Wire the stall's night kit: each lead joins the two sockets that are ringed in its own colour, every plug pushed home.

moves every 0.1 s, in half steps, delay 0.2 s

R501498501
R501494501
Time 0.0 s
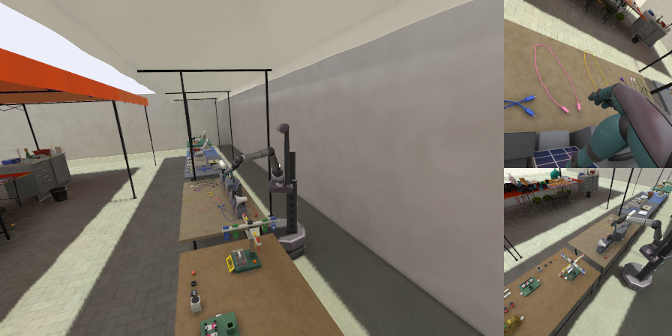C516 R436663730500600500403500523096t515488623i521606624m504606625r487607622l472604602e541605770

R503486503e499490499
R503474503e500476497
R503458503e500460497
R503446500e499452499
R501434501e499448501
R501436501e499448501
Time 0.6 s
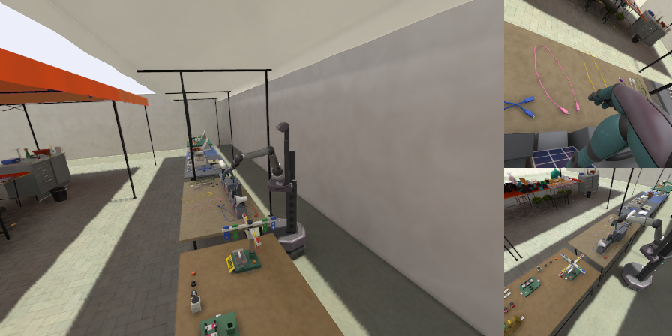C516 R436659730500600500403500523096t515488623i521606624m504606625r487607622l472604602e541602770

R503438503e500448500
R504446501e500448497
R503444500e500448497
R501444501e499448499
R501446501e499448499
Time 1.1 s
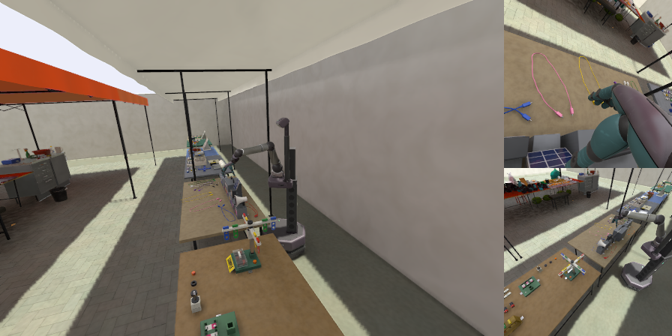C516 R436646730500600500403500523096t515488623i521606624m504606625r487607622l472604602e541590771

R503446503e499448499
R503446503e500448497
R503444503e500448497
R503446503e499448499
R501446501e499448499
